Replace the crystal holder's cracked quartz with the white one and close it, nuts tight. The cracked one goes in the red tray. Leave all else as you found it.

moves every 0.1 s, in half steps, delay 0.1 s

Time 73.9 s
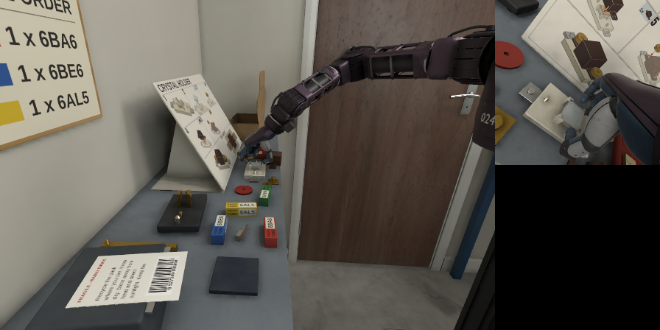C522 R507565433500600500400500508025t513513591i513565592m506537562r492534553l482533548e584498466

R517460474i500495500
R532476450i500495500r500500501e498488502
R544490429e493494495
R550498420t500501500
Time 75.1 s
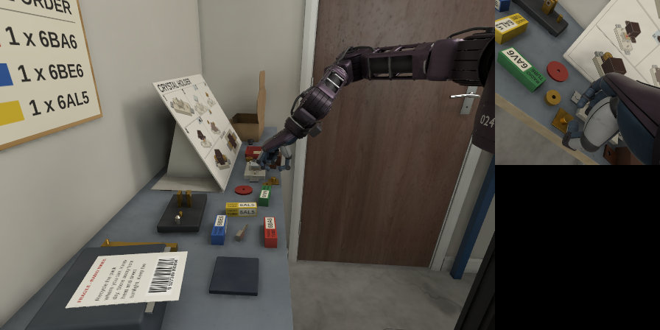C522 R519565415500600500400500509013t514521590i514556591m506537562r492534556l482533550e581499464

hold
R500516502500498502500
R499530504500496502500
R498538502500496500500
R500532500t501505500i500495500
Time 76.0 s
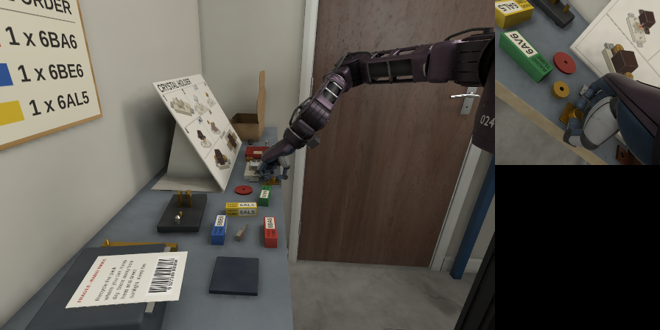C522 R519572415500600500400500507007t515525590i515553591m506537562r492534556l482533550e581503464

Rt500502500
Rt500501500i500501500
Rt500501499i500498499r500500499l500500499
Rt500503498i500495497m500500498r500500498l500500498
Rt500505497i501493496m500500497r500500497l501500498
Rt501505498i501494497l501500498
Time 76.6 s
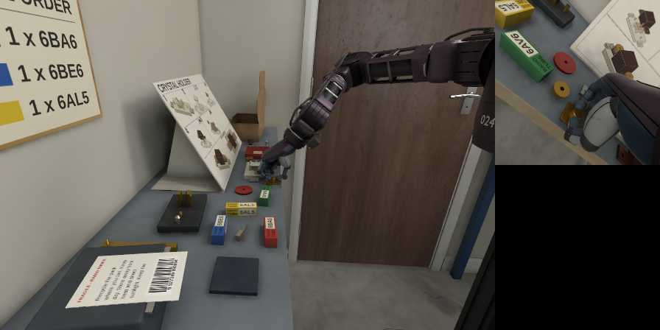C522 R519572415500600500400500507004t515526590i515549591m506537561r492534555l482533549e581503464

Rt501506498i501494498m500500497r500500498l501501498
R500490498m500500497r500500498
R500476498r500500498l500500498e503484503
R500460500t500507498i501493497m500500497r500500498l500500498e505476505
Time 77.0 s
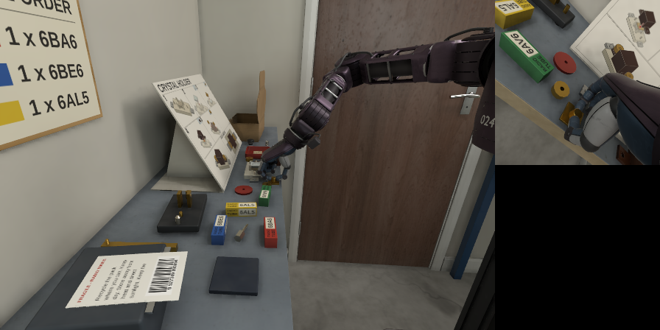C522 R519572415500600500400500507004t515527590i515549592m506537558r492534552l483534547e581502464

R499448504e508468507
R490454519t501507497m500500497r500500498l500500498
R475470538
R460486560
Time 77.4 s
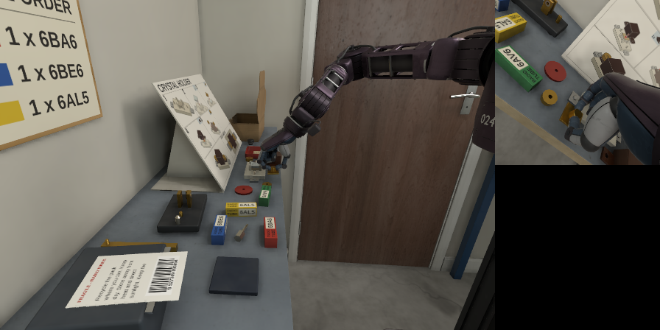C522 R517563418500600500400500507003t514527590i515549592m506537555r492534550l482534545e583497466

R450494572500502500500m500501499r500501498l500501499
R455498567
R466502550
R480506529
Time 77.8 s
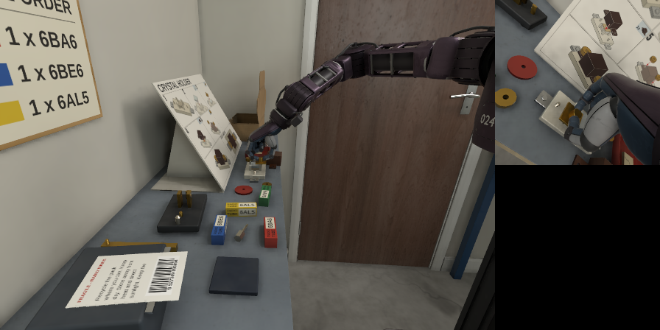C522 R509562430500600499400501508004t515527590i515549592m506538553r492535548l482534543e584496466

R492510512
R498510502r499501499l500501499
R502506500
hold
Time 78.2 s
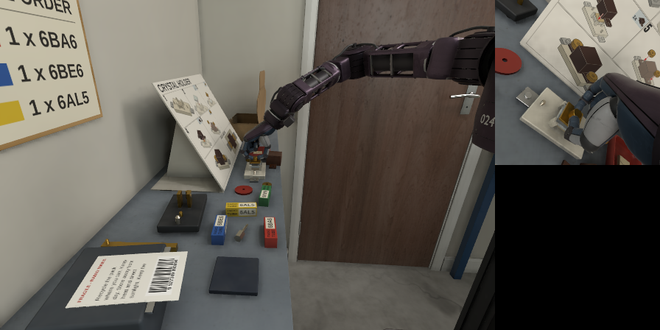C522 R507564433500600499400500508004t515527590i515549592m506538553r492535547l482535543e584497466

hold
R502498498504496509500
R503498497508492517500
R503498497505492515500
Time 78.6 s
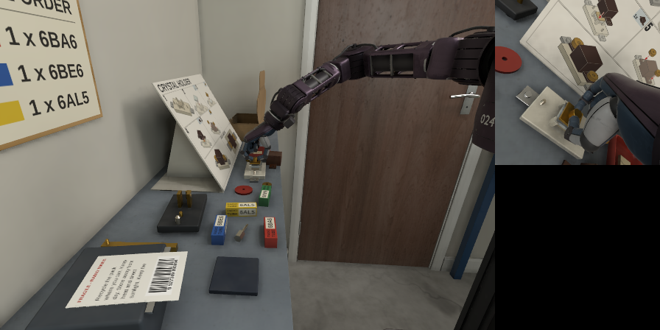C522 R507565433497600501400497506004t515527590i515549592m506538553r491535547l482535542e585498467

R503500497
R500504498
hold
R500504498
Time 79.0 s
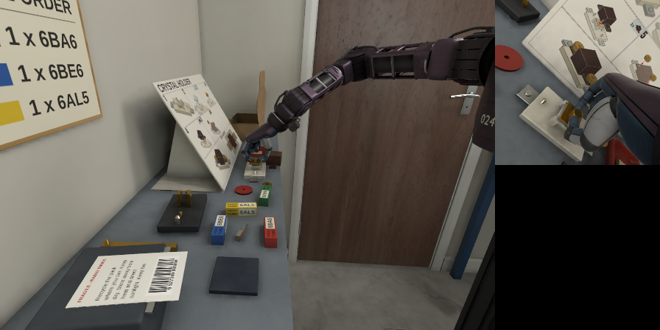C522 R507565433492600502400492503004t515527590i515549592m506538553r491535547l482535542e586499467

R502504498
hold
hold
hold
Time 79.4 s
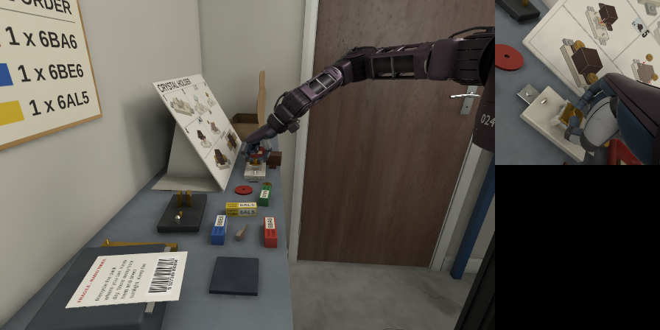C522 R507565433492600502400492504004t515527590i515549592m506538553r491535547l482535542e586499467

R502498500
R502494500
Rt500505498m500500499r500501500
R500492498t500503499i501495497
Rm500500501r500500501l500499501
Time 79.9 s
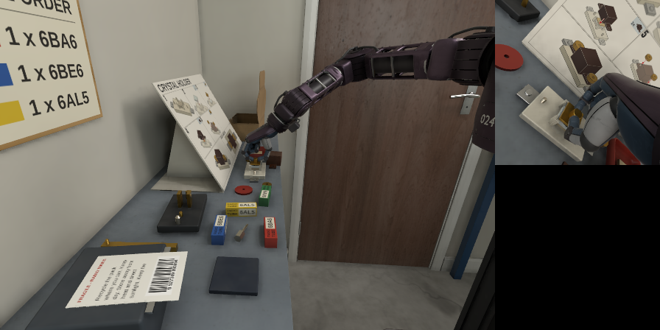C522 R507565434492600502400492503004t515527590i515549592m506538553r491536547l482536542e586499467

hold
R502498498
hold
Rt501504499l501500501
Rt501505499
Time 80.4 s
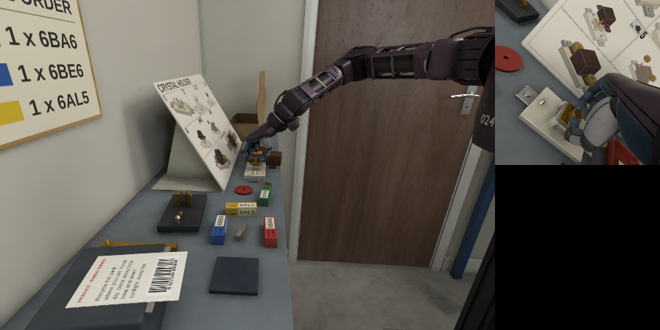C522 R507564434492600502400492503004t515526590i515548592m506538554r491536548l481535543e586499467

R502500498500502500500l501500500
R502502498t500505498
R502504498
R502504498
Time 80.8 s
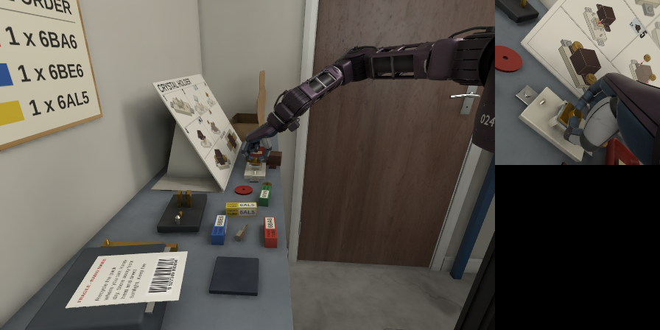C522 R507565433492600502400492504004t515526591i515548592m506538554r491536548l482535544e586499467

R502504498
hold
hold
R502500498
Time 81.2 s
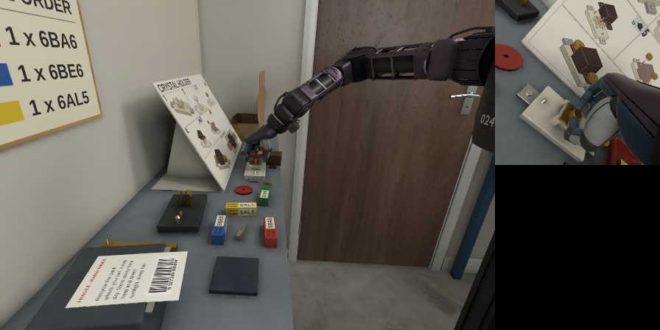C522 R507566433492600502400492504004t515527590i515548592m506538554r491536548l482534544e586499467

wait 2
Ri501494497m500500499r500501499
Rl500501499
Rt500505498
R502502500t501505498
